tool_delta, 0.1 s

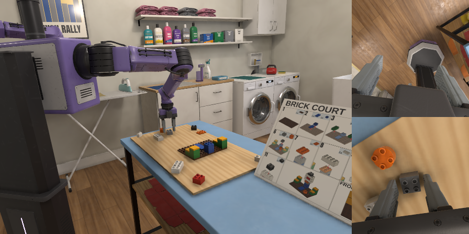R -64 404 1201, 0 100 0, 97 0 23, 45. L -667 57 1323, 0 100 0, 97 0 -24, 94. Camera 444, -2 27 96, 100 6 0

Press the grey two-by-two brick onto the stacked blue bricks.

R500500509500500500500 L500500500
